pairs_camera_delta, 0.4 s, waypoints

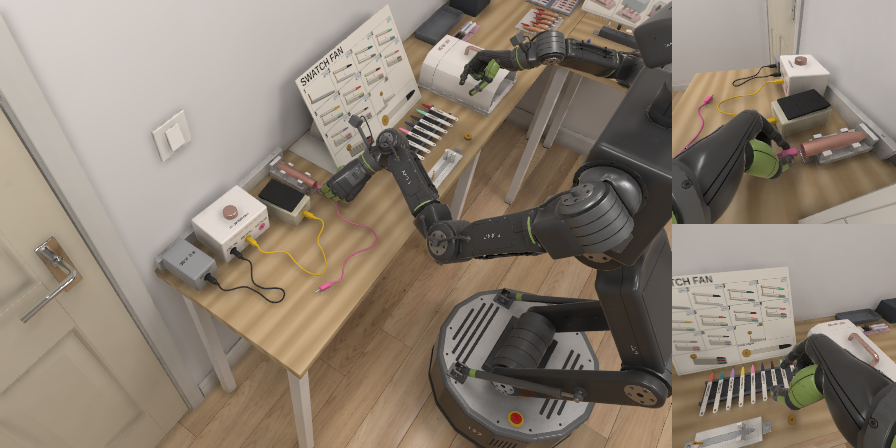R 352 -367 1450, -56 68 48, -42 -73 54, 17, tips 15 25 125, 15 70 126, 6 43 74, -10 40 66, -21 39 60. L -31 -93 1422, -51 21 83, 56 -66 50, 0, tips 15 -37 124, 16 -58 126, 7 -45 63, -10 -43 56, -22 -42 51. Base. Camera 1119, 1 -60 -80

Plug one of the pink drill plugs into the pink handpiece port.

R: position x=+0 y=+0 z=+0 rotation rx=+0.1 ry=+0.0 rz=+0.0 grip=-1 thumb thumb_x=+0 thumb_y=+0 thumb_z=+0 index index_x=+0 index_y=+0 index_z=+0 middle middle_x=+0 middle_y=+0 middle_z=+0 ring ring_x=+0 ring_y=+0 ring_z=+0 little little_x=+1 little_y=+0 little_z=+0 | L: position x=-5 y=-4 z=+2 rotation rx=-0.1 ry=-0.6 rz=-0.9 grip=+1 thumb thumb_x=+5 thumb_y=-30 thumb_z=-14 index index_x=+6 index_y=+31 index_z=-16 middle middle_x=+0 middle_y=+0 middle_z=-1 ring ring_x=+0 ring_y=+0 ring_z=+0 little little_x=+1 little_y=+1 little_z=+0 | base forward=+0 left=+0 turn_left=+0.0
